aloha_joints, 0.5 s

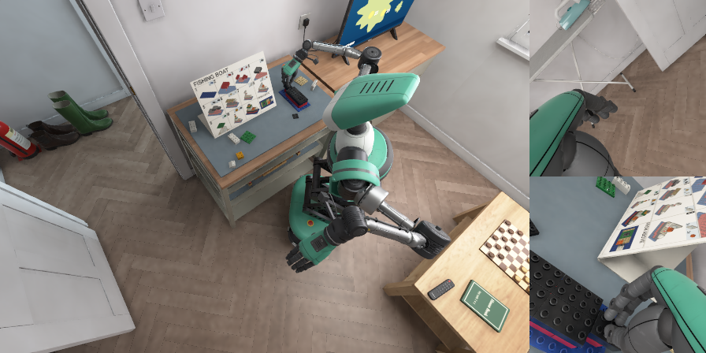R joints 87 112 -74 106 127 -66 -59, 394 -475 79, 1 -1 -100, 69 72 0, 3, tips 15 37 124, 23 54 125, 6 56 125, -10 40 66, -21 39 59. L joints 95 145 -43 131 104 -83 33, 243 502 264, 0 0 -100, -77 -64 0, 96, tips 15 12 123, 21 -106 124, 4 -106 125, -13 -107 122, -28 -104 102. Torso joints 144. Base. Camera 379 674 1054, 4 -46 -88, -98 -17 4
[1.658, 2.530, -0.744, 2.281, 1.822, -1.452, 0.580, 1.00, 0.015, 0.012, 0.123, 0.021, -0.106, 0.124, 0.004, -0.106, 0.125, -0.013, -0.107, 0.122, -0.028, -0.104, 0.102, 1.526, 1.951, -1.295, 1.847, 2.217, -1.144, -1.031, 0.03, 0.015, 0.037, 0.124, 0.023, 0.054, 0.125, 0.006, 0.056, 0.125, -0.010, 0.040, 0.066, -0.021, 0.039, 0.059, 0.144, 0.000, 0.000, 0.000]

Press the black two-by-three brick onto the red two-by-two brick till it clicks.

[1.657, 2.530, -0.743, 2.282, 1.822, -1.452, 0.581, 1.00, 0.015, 0.012, 0.123, 0.021, -0.106, 0.124, 0.004, -0.106, 0.125, -0.013, -0.107, 0.122, -0.028, -0.104, 0.102, 1.583, 1.941, -1.275, 1.839, 2.194, -1.214, -0.986, 0.06, 0.015, 0.038, 0.124, 0.025, 0.058, 0.126, 0.006, 0.057, 0.125, -0.010, 0.040, 0.066, -0.021, 0.039, 0.060, 0.145, 0.000, 0.000, 0.000]
